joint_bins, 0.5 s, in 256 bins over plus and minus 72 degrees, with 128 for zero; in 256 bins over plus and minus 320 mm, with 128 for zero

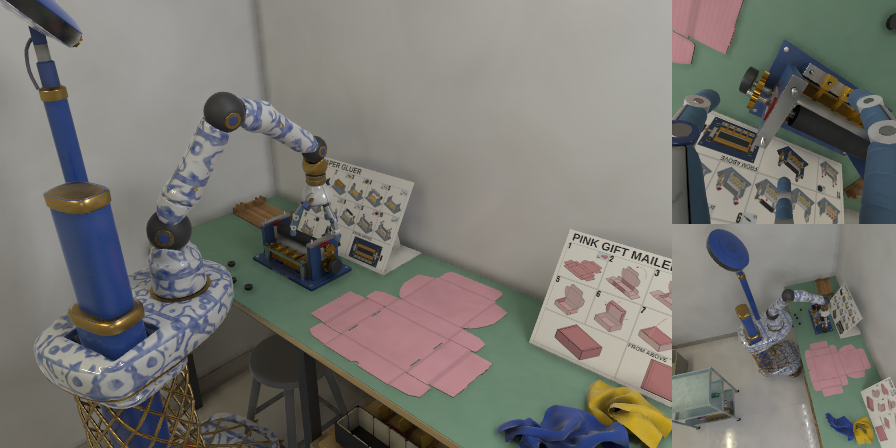R joints 57 27 38 107 -18 52 -86, 455 -189 169, 3 3 -100, 27 96 4, 142, tips 0 -78 147, 68 39 147, -69 40 147. Torso joints 519. Base. Camera -823 -1084 915, 76 49 -43, 52 -85 -6

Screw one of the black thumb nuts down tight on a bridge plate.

129 121 137 137 128 127 112 184 128 132 128 122 124 128 134 124 128 128 128 128 128
